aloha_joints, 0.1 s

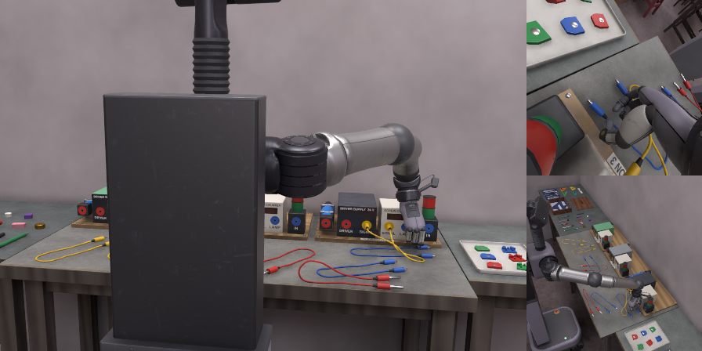R joints 101 45 42 47 116 78 -14, 541 -441 22, 42 -2 -91, -89 -19 -41, 9, tips 14 24 90, 15 54 91, 5 37 62, -9 33 55. Torso joints 707. Base. Camera -902 -233 469, 97 14 -19, 14 -99 1
[1.761, 0.784, 0.726, 0.827, 2.029, 1.366, -0.252, 0.11, 0.014, 0.024, 0.090, 0.015, 0.054, 0.091, 0.005, 0.037, 0.062, -0.009, 0.033, 0.055, 0.707, 0.000, 0.000, 0.000]

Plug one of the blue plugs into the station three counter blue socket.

[1.725, 0.753, 0.700, 0.837, 1.980, 1.296, -0.210, 0.02, 0.015, 0.031, 0.087, 0.016, 0.047, 0.088, 0.005, 0.037, 0.060, -0.009, 0.034, 0.053, 0.707, 0.000, 0.000, 0.000]
